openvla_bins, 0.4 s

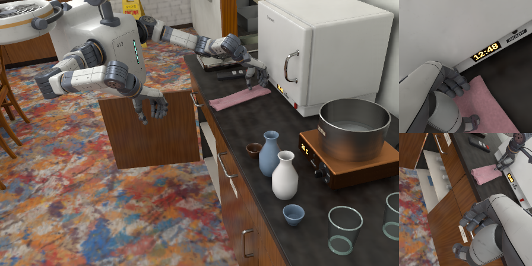R -160 -50 1129, 10 83 54, 55 -50 67, 30, tips 15 24 124, 21 69 126, 4 69 125, -13 69 122, -27 72 110. L 239 -197 1457, 9 83 55, -93 26 -25, 42, tips 15 -17 124, 21 -76 126, 4 -73 125, -13 -77 122, -27 -78 109. Camera 1494, -10 -83 -55

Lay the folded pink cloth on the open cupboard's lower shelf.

128 128 128 128 128 128 80 128 128 128 128 128 128 128 128 128 128 128 128 128 128 128 131 141 137 127 125 125 120 128 128 128 128 128 128 128 127 128 128 128 128 128 128 128
